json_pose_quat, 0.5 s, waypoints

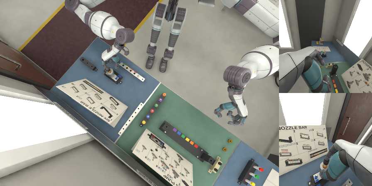R 545 -300 1060, 34 9 -94, 36 -93 4, 25, tips 21 27 153, 22 90 155, 9 55 93. L 731 406 1213, 60 -22 -76, -35 -94 0, 25, tips 24 -27 133, 25 -89 136, 9 -55 93. Base. Camera 843 -16 2014, -18 -6 -98, -25 97 -1
{"right": {"position": [0.545, -0.300, 1.060], "rotation": [0.015, -0.967, -0.182, -0.179], "gripper": 0.025, "thumb": [0.021, 0.027, 0.153], "index": [0.022, 0.090, 0.155], "middle": [0.009, 0.055, 0.093]}, "left": {"position": [0.731, 0.406, 1.213], "rotation": [0.060, 0.924, -0.167, 0.338], "gripper": 0.025, "thumb": [0.024, -0.027, 0.133], "index": [0.025, -0.089, 0.136], "middle": [0.009, -0.055, 0.093]}, "base": [0.000, 0.000, 0.000]}

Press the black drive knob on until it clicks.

{"right": {"position": [0.541, -0.307, 1.080], "rotation": [0.020, -0.967, -0.181, -0.177], "gripper": 0.028, "thumb": [0.021, 0.025, 0.153], "index": [0.020, 0.094, 0.154]}, "left": {"position": [0.732, 0.405, 1.213], "rotation": [0.060, 0.924, -0.167, 0.337], "gripper": 0.024, "thumb": [0.024, -0.026, 0.133]}}
